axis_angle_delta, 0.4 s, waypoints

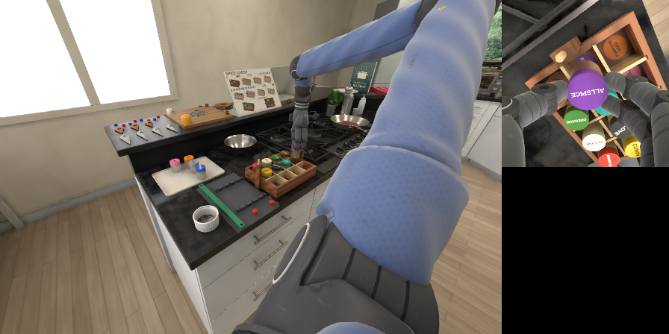R 360 -952 136, 1 0 -100, -57 82 0, 38, tips 0 -30 176, 15 31 178, -15 30 178. Base. Head -59 31. Camera 98 -87 544, 44 -73 -52, -86 -52 0

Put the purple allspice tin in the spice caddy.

position: 0.2 0.0 -2.9; rotation: 0.99 -0.14 0.00 0.7; gripper: 2.3; thumb: 0.0 1.3 -0.4; index: 0.0 -1.1 -0.3; middle: 0.0 -1.0 -0.3
base: 0.0 0.0 0.0
